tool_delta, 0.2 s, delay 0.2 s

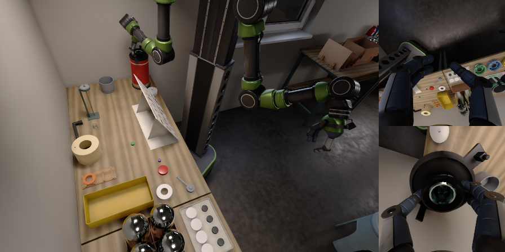R -282 766 1356, -2 100 0, -69 -1 -73, 63, tips 0 -40 144, 12 40 146, -12 40 146. L 566 592 483, 0 100 0, -3 0 -100, 32, tips 0 25 145, 12 -24 146, -12 -24 146. Base. Camera 1041, 8 74 67, 99 -11 0

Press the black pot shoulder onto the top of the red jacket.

R500500501500500500506t500496500i500504500m500504500 L498499498500500500500t500500500i500500500m500501500 B500500500
